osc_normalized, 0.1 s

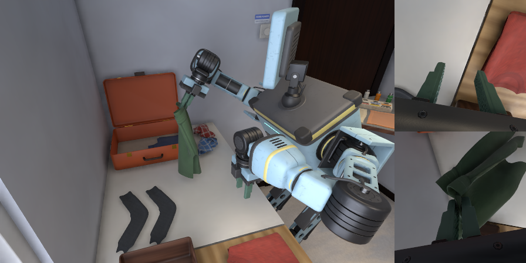R 501 -203 394, 53 -4 -85, -85 7 -53, 7. L 395 140 196, 0 -1 -100, 0 100 -1, 44. Base. Camera 720 636 773, -27 -82 -50, -94 33 -3

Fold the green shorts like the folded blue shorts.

[0.000, 0.000, 0.000, 0.000, 0.000, 0.000, 0.89, 0.000, 0.000, 0.000, 0.000, 0.000, 0.000, 0.20, 0.000, 0.000, 0.000]
